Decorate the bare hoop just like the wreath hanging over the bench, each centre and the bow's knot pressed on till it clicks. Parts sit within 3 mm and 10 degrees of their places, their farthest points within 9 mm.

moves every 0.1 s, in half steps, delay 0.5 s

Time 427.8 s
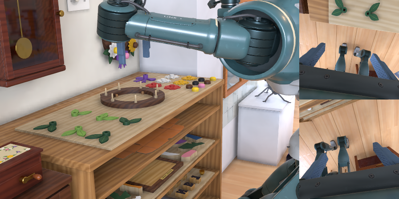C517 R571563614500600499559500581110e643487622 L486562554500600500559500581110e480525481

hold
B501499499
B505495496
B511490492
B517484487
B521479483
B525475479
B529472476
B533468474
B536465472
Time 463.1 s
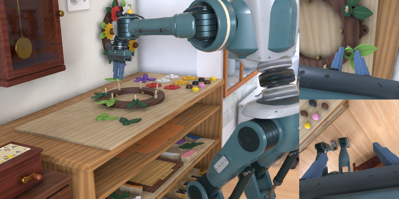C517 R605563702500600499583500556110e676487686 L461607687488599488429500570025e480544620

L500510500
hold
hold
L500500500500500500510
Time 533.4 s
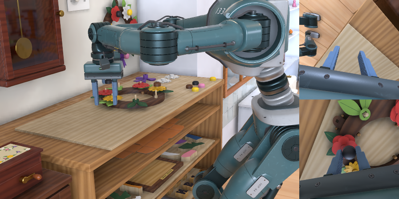C517 R452609667502600501597498525031e523554690 L463593544500600500400500507046e503539481

R500502500
R500506500
R502512500
R502520500
R500522500
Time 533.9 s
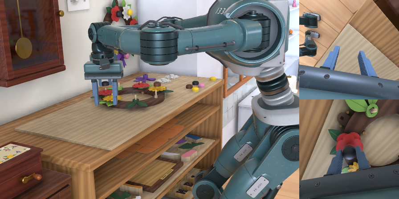C517 R450610666501600501597499525031e521555688 L463593545500600500400500507046e503540481

R498516500
hold
hold
hold
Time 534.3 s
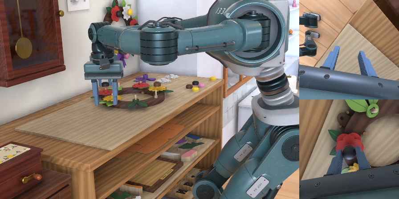C517 R450611666501600500597499525031e521555688 L463593545500600500400500507046e503540481

R500498500500500500510
R500498500500500500506
hold
hold
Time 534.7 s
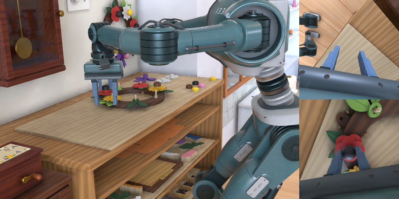C517 R450615666501600501597499525031e522556687 L463593545500600500400500507046e503540481

R500496502
R500486502
R500478500
R500476498
R500482498
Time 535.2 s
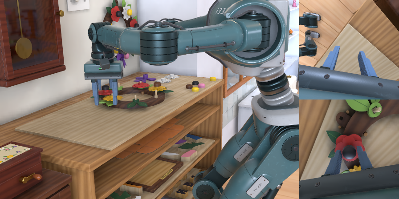C517 R450614666501600501597499525037e521556687 L463593545500600500400500507046e503540481

hold
hold
R500500500500500500473
hold
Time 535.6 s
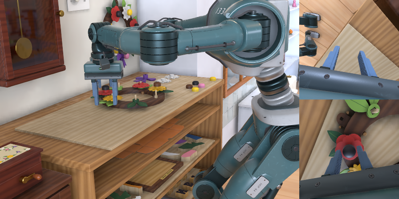C517 R450612667501600501597499525037e522555688 L463593545500600500400500507046e503540481

hold
hold
hold
hold
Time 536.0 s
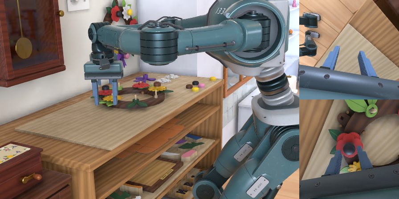C517 R450610666501600501597499525037e521554688 L463593545500600500400500507046e503540481

R500502500
R500508500
R500516500
R500520500
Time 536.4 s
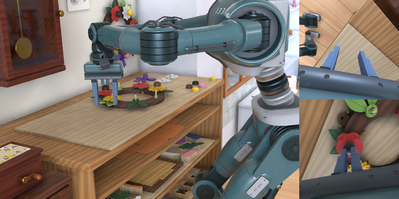C517 R450609666501600501597499525010e521554688 L463593545500600500400500507046e503540481

R502522500
R500528500500500500500
R500532500
R502534502
hold
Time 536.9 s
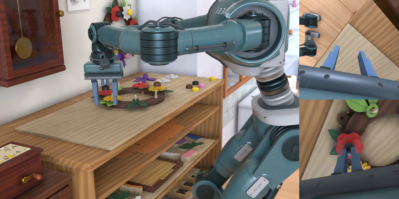C517 R450611666501600501597499525010e521555688 L463593545500600500400500507046e503540481

hold
R502514502
R506494508
R525474529
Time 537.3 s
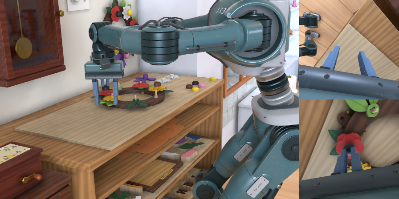C517 R450611666500600501597500524010e522555688 L464593544500600500400500507046e503539481

R546458554500500500528
R561470573
R568492583
R570508587
R572510587
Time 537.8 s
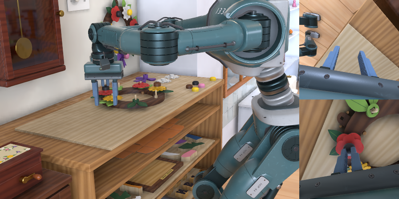C517 R450611667501600500597499525010e522555688 L463594544500600500400500507046e503540481

R572510587
R572510587
R570512587
R570512587
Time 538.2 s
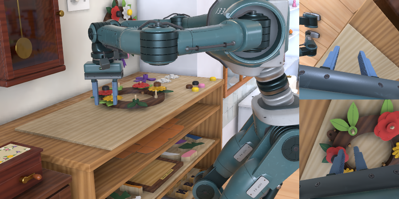C517 R462605681501600501597499525028e534552700 L463593545500600500400500507046e503540481

R572510587
R572510587500500500500
R572510587
R570512587
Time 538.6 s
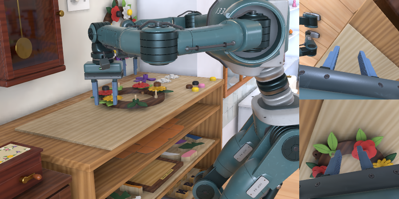C517 R478607699501600500597499525038e552550709 L463593545500600500400500507046e503540481

R572512587
R572512587
R572510587
R570510587
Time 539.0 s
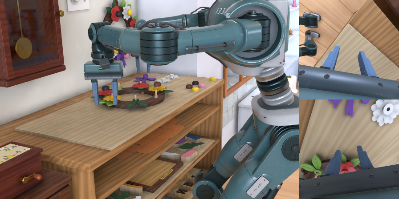C517 R493610718501600500597499525038e567547714 L463593545500600500400500507046e503540481

R570512587
R566516581
R551520560
R530522537
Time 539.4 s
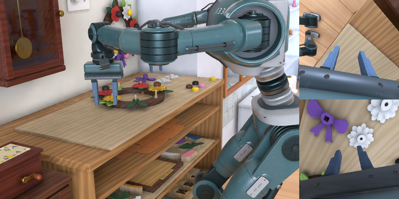C517 R508612737501600500597499525038e578542715 L463593545500600500400500507046e503540481

R513516517
hold
hold
hold
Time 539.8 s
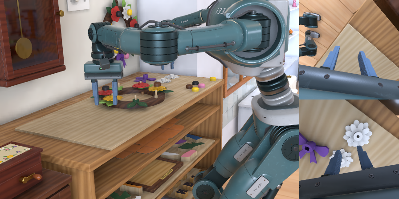C517 R523614755501600500597499525038e583540715 L463593545500600500400500507046e503540481

R500516498
R500532498
R500536498
R500526500
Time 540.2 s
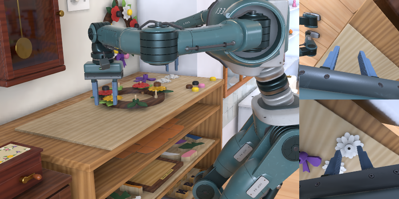C517 R527618760501600500597499525038e583540715 L463593545500600500400500507046e503540481

R502514500
R500504500
hold
R500500500500500500462
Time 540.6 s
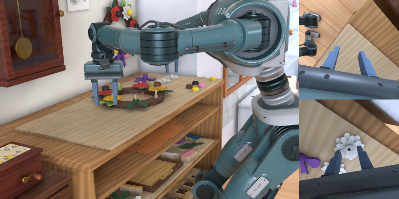C517 R527621760501600500597499525038e582541715 L463593545500600500400500507046e503540481

R500500500
hold
hold
hold
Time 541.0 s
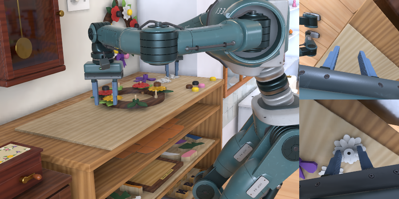C517 R527624760501600500597499525038e581542715 L463593545500600500400500507046e503540481

hold
hold
hold
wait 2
R498480498
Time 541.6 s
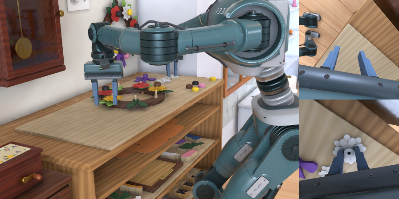C517 R527624760501600500597499525024e581542715 L463593545500600500400500507046e503540481

R494460492
R477446473
R456446450
R439460431500498500500
R429476421500496500500
R424488415
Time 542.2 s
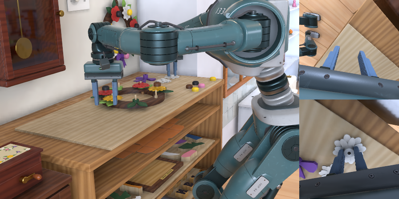C517 R527623759501600500597499525023e581542715 L463593545500600500400500507046e503540481

R424490415498496500500
R426492417
R426492417500496500500e448514498
R424492415500496500500e442516492
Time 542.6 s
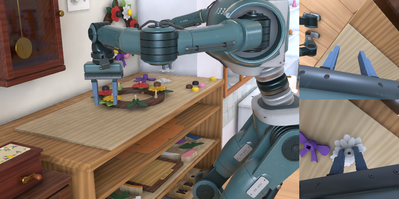C517 R519613750501600501597499525023e583540715 L463593544500600500400500507046e503540481

R422490415500496502500
R426494417500496500500
R426490417500496500500
R424490415500496500500
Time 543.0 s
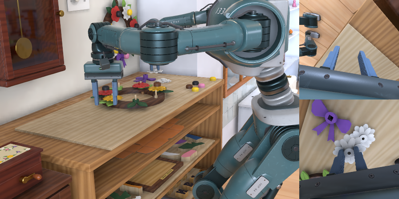C517 R503610732501600500596499528023e574544715 L463593545500600500400500507046e503540481

R424492417500496502500
R426494419
R431498423
R447508440
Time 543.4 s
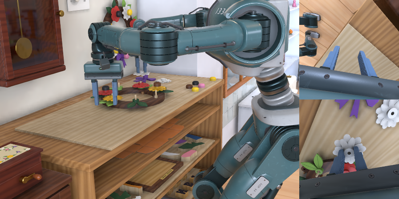C517 R487609714501600501595499531023e561548713 L463593545500600500400500507046e503540481

R468514465
R487510487
R498504496
hold
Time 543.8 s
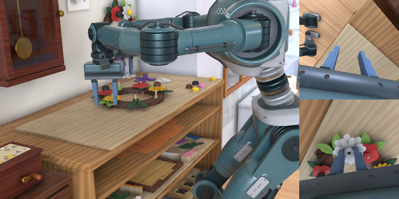C517 R471607697500600501594499533023e545552706 L463593545500600500400500507046e503540481

hold
R500506500500498498500
R500514500
R500524500
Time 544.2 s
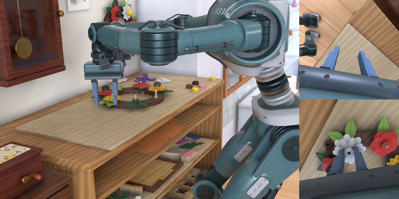C517 R463609688500600501594500533023e537553701 L463593545500600500400500507046e503540481

R500530500
R500532500
R500530500
R500520500
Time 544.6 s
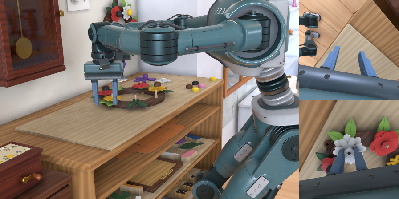C517 R463609688501600501594499533023e536554701 L463593545500600500400500507046e503540481

hold
hold
R500502500500500500510
R500502500500500500506
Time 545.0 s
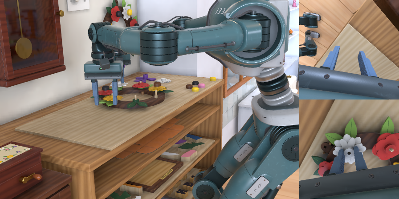C517 R463615688501600501594499534023e536556701 L463593545500600500400500507046e503540481

hold
hold
R502490502500500500509
R504470504
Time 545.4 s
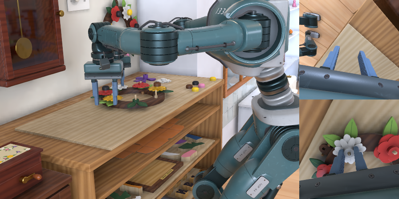C517 R463617688501600501594499534023e536557700 L463593544500600500400500507046e503540481

R517456517
R538454536
R559470560
R571490573
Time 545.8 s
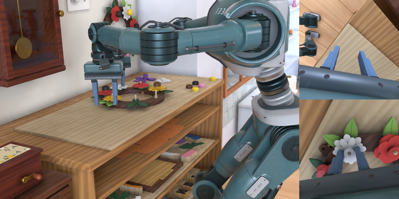C517 R463617688501600501594499534029e536557700 L463593544500600500400500507046e503540481

R579506579
R581512579
R581514579
R579514579
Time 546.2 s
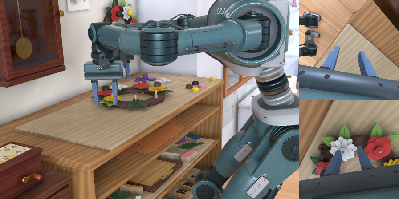C517 R468609693501600501594499534038e541554704 L463593544500600500400500507046e503540481

R579514579
R579514579
R579514579
R577518579
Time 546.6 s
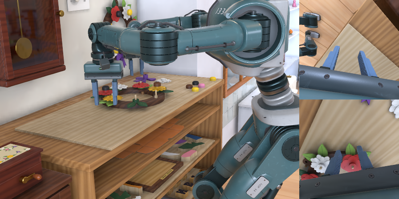C517 R485610710501600501594499534038e558550711 L463593545500600500400500507046e503540481

R565522565
R544524544
R523518523
hold
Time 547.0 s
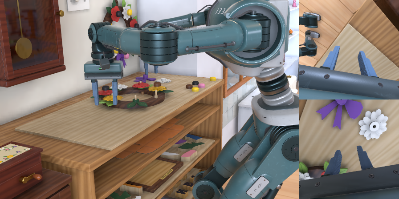C517 R502613726501600500594499534038e573545715 L463593545500600500400500507046e503540481

hold
hold
R500518498498500500500
R502534500
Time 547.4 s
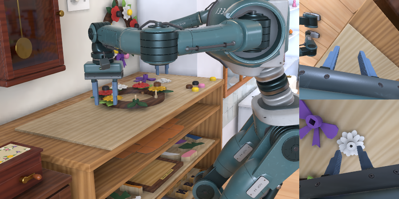C517 R514617738501600500594499534038e582541715 L463593545500600500400500507046e503540481

R502534500
R502524500
R500514500
hold
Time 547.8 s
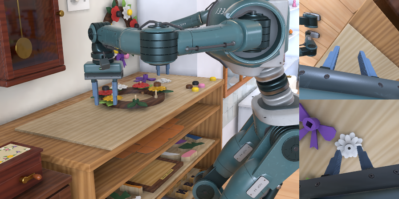C517 R515618739501600500594499534038e582541715 L463593545500600500400500507046e503540481

hold
R500500500500500500462
hold
hold
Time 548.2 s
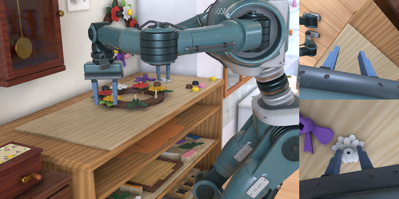C517 R515624739501600499594499534038e581542715 L463593545500600500400500507046e503540481

hold
hold
hold
hold
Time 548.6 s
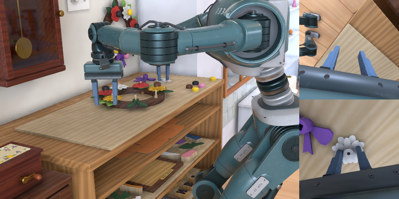C517 R515625739501600499594499534028e580542715 L463593545500600500400500507046e503540481

hold
R500482498
R498462492
R491446468
R484442443500498500500
R477454419500494500500
R472470405500494500500
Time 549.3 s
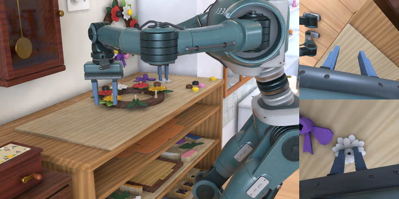C517 R515625739501600499594499534021e581542715 L463593545500600500400500507046e503540481

R468480399500492500500
R468484397500490500500
R468486397498488500500
R470486397498490500500
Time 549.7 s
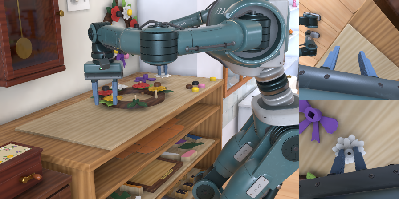C517 R513615733501600500594499534021e583540715 L463593545500600500400500507046e503540481

R468486399500490500500e450520498
R468488397500490500500e442518494
R468486397500488500500
R470486397498488500500
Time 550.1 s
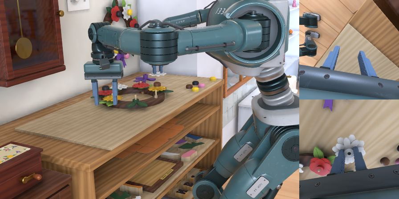C517 R507609712501600500592499540021e580541715 L463593545500600500400500507046e503540481

R470486399498490500500
R468486399500490500500
R468486397500490500500
R470486397498490500500
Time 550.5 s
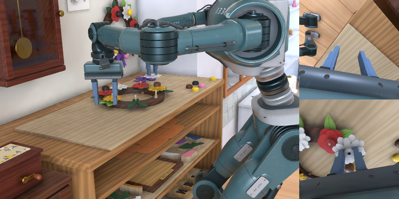C517 R500606690501600500588499547021e570545714 L463593545500600500400500507046e503539481

R470488397498490500500
R468494399500492500500e418512451
R470510409500494500500
R475526423
